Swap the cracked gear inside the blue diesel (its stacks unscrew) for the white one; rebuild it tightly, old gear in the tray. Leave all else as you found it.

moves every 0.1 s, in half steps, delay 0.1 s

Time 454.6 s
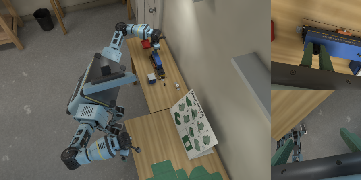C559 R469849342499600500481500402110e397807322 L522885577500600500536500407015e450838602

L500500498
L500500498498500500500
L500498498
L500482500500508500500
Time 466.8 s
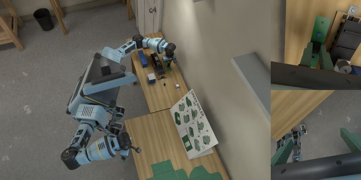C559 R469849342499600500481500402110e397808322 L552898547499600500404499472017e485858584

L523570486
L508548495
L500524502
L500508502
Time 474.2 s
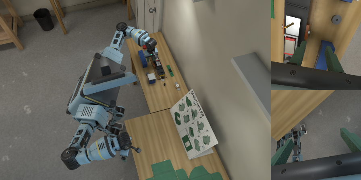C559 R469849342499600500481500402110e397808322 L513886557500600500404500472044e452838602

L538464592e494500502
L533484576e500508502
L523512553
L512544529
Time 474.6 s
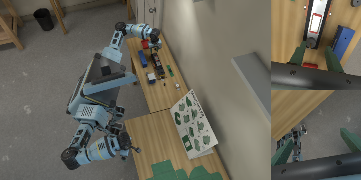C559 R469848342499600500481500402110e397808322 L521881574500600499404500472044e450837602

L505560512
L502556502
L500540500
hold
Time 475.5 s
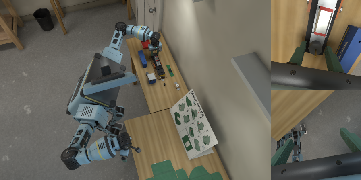C559 R469849342499600500481500402110e397808322 L522893577500600500404500472044e449837602

L500500500500500500463
hold
L500490500
L500464500
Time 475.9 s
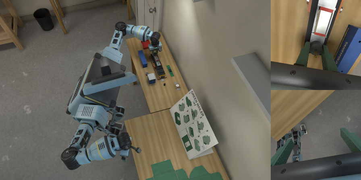C559 R469849342499600500481500402110e397808322 L522893577500600500404500472027e449837602

L500434500
L500410500
L496412494
L485446481
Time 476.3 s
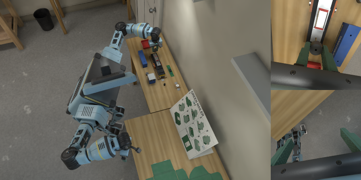C559 R469849342499600500481500402110e397808322 L522878577500600500404500472027e450837602

L473488462
L460530440
L449558427
L445570419
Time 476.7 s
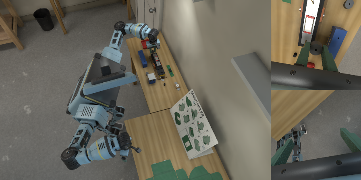C559 R469849342499600500481500402110e397808322 L515878567500600500404500472027e449836602

L445574419
L447576423
L456582435
L473590460
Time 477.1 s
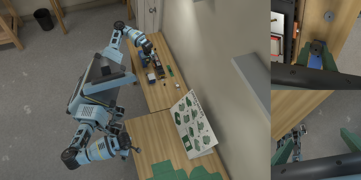C559 R469849342499600500481500402110e397808322 L504895551500600500404500472027e447835603

L487588483
L496566494
L500540500
hold
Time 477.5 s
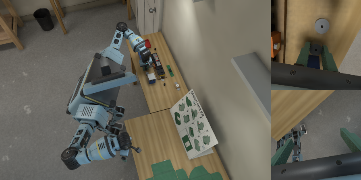C559 R469849342499600500481500402110e397808322 L501911547500600500404500472027e450838602

hold
L500502500
hold
L500502500500500500519
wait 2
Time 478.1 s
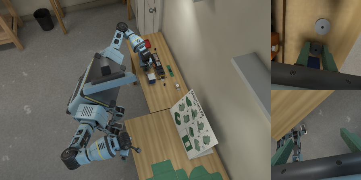C559 R469849342499600500481500402110e397808322 L501912547500600500404500472028e450838602

hold
L500488500
L500458500
L508430505
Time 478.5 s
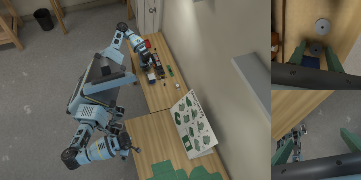C559 R469849342499600500481500402110e397808322 L501911547500600500404500472046e450838602

L523418517e496498500
L542418529
L563426540
L573436547
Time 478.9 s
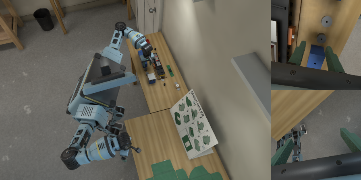C559 R469849342499600500481500402110e397807322 L506895550500600500404500472046e449837602

L577440549
L569452546
L552480535
L536514524
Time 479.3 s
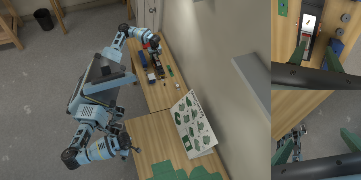C559 R469849342499600500481500402110e397807322 L521882560500600499404499472046e457841600

L519550511
L506566504
L500560500
L500538500
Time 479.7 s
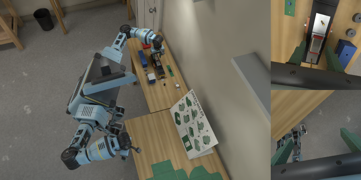C559 R469849342499600500481500402110e397807322 L526890563499600500404499472046e459843600

L500518500
hold
hold
L500500500500500500460
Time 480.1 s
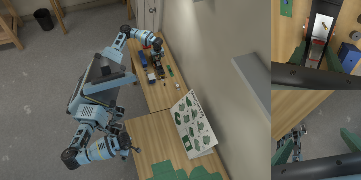C559 R469849342499600500481500402110e397807322 L526896563500600500404500472046e459843600

L500500500500500500460
L500500500500500500460
hold
L500498500
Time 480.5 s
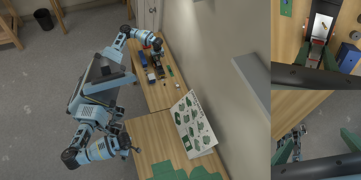C559 R469849342499600500481500402110e397807322 L526896563500600500404500472032e459843600

L500480500
L498458498
L498432498
L498414500
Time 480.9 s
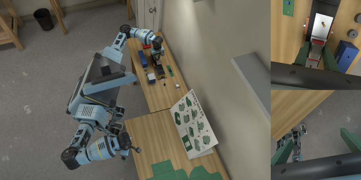C559 R469849342499600500481500402110e397807322 L526890563500600500404500472031e459843600

L500420502
L504440506
L513478517
L524512528
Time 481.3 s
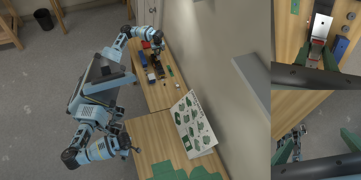C559 R469849342499600500481500402110e397807322 L527875564500600500404500472031e462843599

L531542540
L537560548
L541570551
L541572551
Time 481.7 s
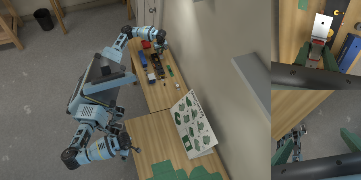C559 R469849342499600500481500402110e397807322 L534885573499600500404499472031e463844599

L541574551
L539574550e516514493
L531578538
L522574527
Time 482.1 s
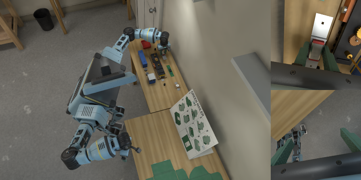C559 R469849342499600500481500402110e397808322 L542901584499600500404499472031e466848597

L513564513
L504544506
L500522500
L500506500
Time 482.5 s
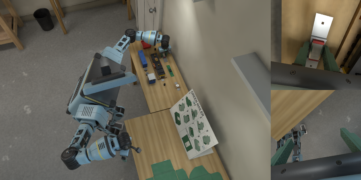C559 R469849342499600500481500402110e397808322 L544913586500600500404500472031e468852596

hold
hold
L500502500500500500511
hold
hold
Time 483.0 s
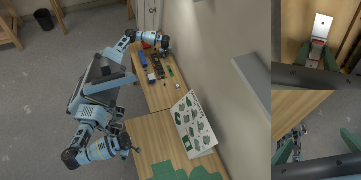C559 R469849342499600500481500402110e397808322 L544913586500600500404500472031e468852596

hold
L500498500
L500468500
L500430498
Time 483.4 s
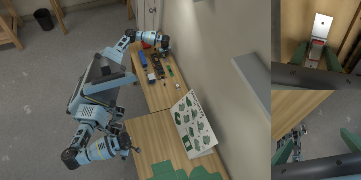C559 R469849342499600500481500402110e397808322 L544912586500600500404500472042e468852596

L487412483
L472416464
L454426441
L439436420
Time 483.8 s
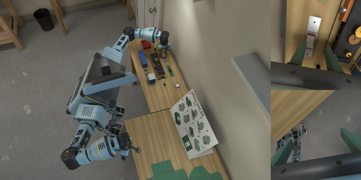C559 R469849342499600500481500402110e397808322 L540895581500600500404500472042e466848597

L435454418
L443472428
L461510450
L480548473
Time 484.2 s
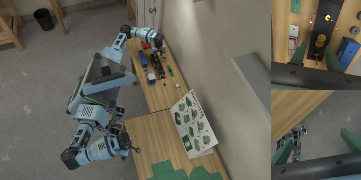C559 R469849342499600500481500402110e397808322 L528886565500600501404501472042e460843599

L493562490
L498556498
L500534498
L500514500
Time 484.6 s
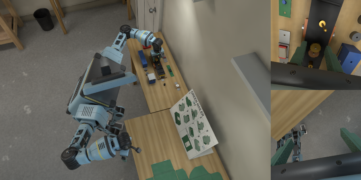C559 R469849342499600500481500402110e397808322 L526898563500600500404500472042e459844600

hold
hold
L500498500500500500460
L500498500500500500460
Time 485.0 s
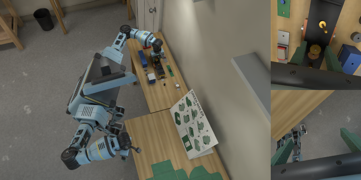C559 R469849342499600500481500402110e397808322 L526899563500600500404500472042e459844600

L500500500500500500463
hold
L500500500
L500482500
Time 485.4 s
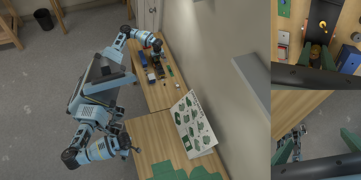C559 R469849342499600500481500402110e397808322 L526898563500600500404500472024e459844600

L502460500
L502432498
L502416494
L503428484
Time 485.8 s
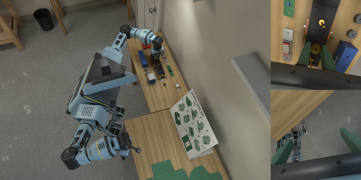C559 R469849342499600500481500402110e397808322 L526888562500600500404500472024e460844600

L508458473
L510500471
L508538473
L505568484e500506500
